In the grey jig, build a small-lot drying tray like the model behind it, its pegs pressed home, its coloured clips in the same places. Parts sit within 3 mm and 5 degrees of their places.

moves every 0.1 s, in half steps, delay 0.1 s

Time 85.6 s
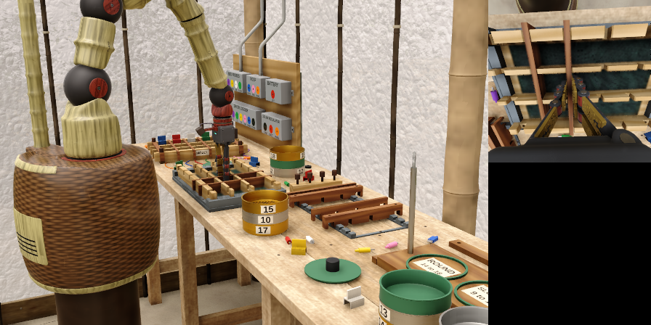C514 R479638740500600499463501593009e441477706

R498502496500500500512
hold
hold
hold
hold
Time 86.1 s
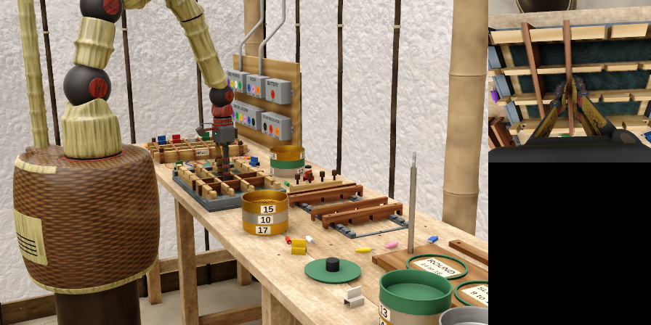C514 R478639740499600499463501593013e442478706

R500494498
hold
hold
R500478498
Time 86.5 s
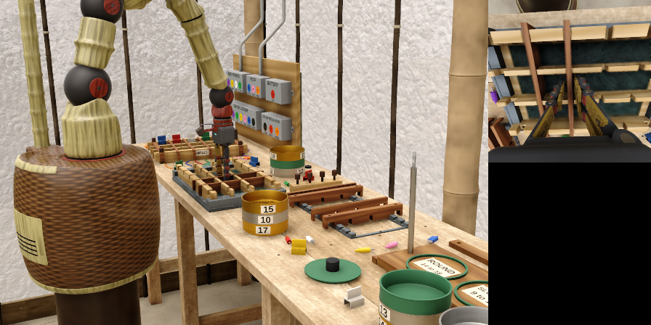C514 R478639740500600499463501593021e441477706

R500444498
R517416485502500500513
R540406462
R567426435
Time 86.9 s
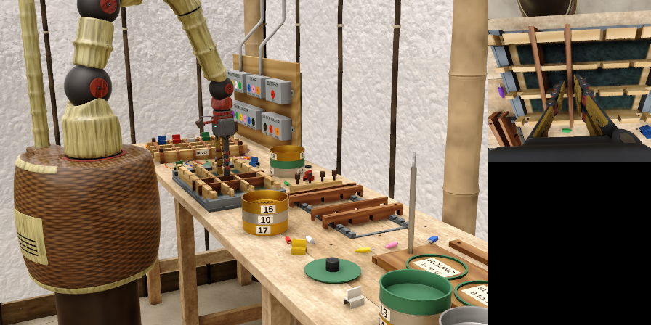C514 R479630740500600500463500593021e438471702

R590458420
R602488408498500500500
R606498406
R604498406
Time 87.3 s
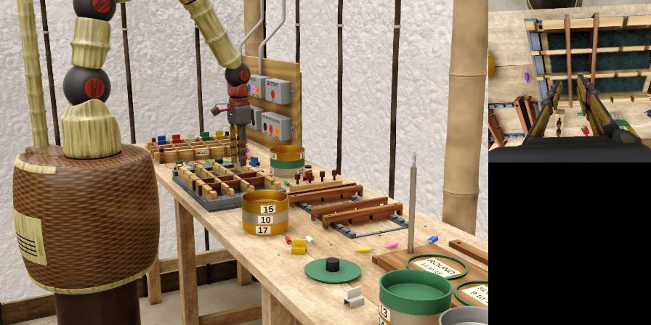C514 R495620726499600501463499593034e442467691

R600498404
R602496404
R602496404
R602498406
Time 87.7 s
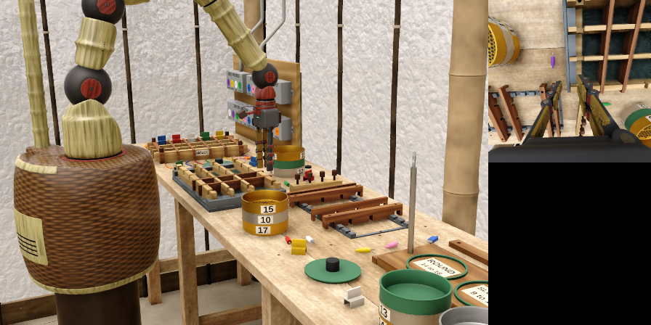C514 R516620707499600501463499593034e453471682

R602500406
R602498406
R600498408
R600496408
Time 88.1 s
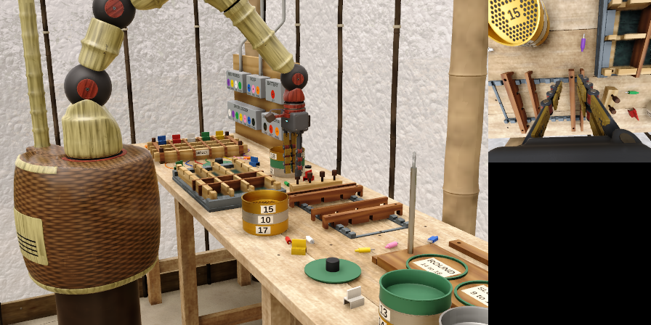C514 R537620689499600501463499593034e464477674

R600498408
R600498408
R600498408
R596506410
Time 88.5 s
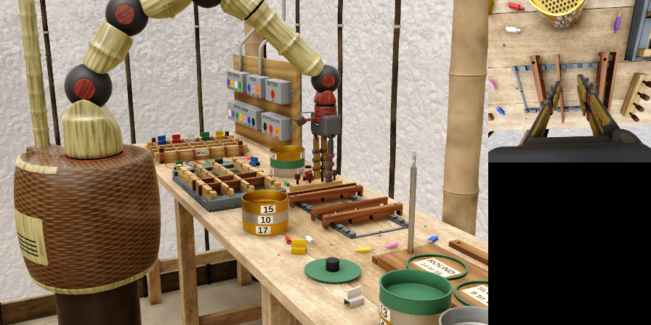C514 R557620671499600501463499593034e475486665

R592520416
R571540435
R542554462
R513548485
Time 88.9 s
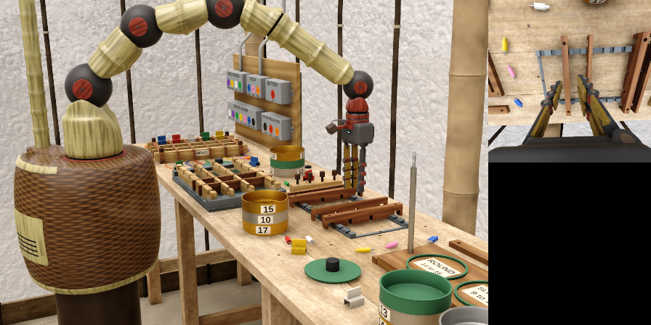C514 R576625654499600501463499593034e486500656

R498524498
R496502502
hold
hold
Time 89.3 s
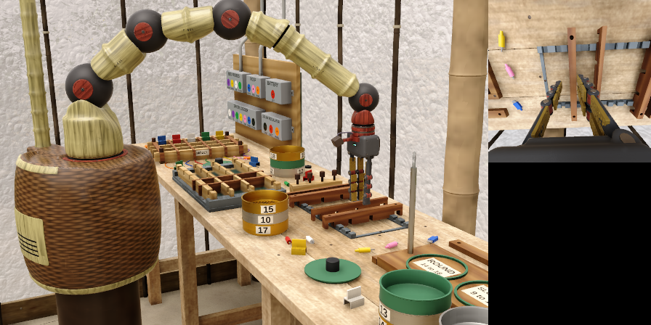C514 R578631652500600500463500593034e489505655

hold
hold
R494494502
R492494502
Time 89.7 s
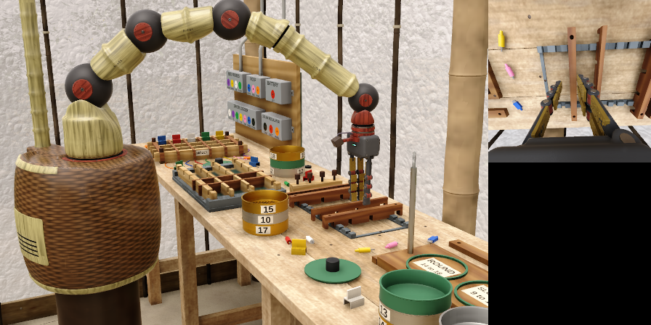C514 R578632652500600500463500593034e489505655

hold
hold
hold
R496512506
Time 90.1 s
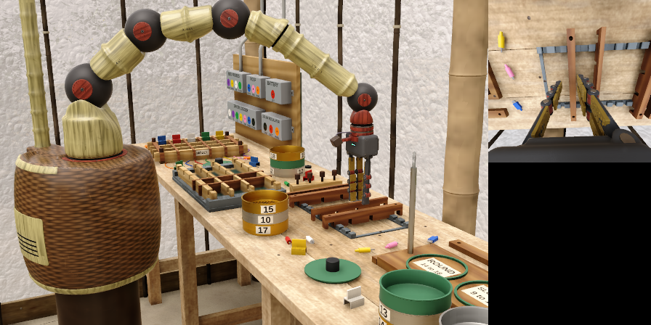C514 R578631653500600500463500593034e489505655

R494528510
R494542510
R498540504500500500476
R496534500
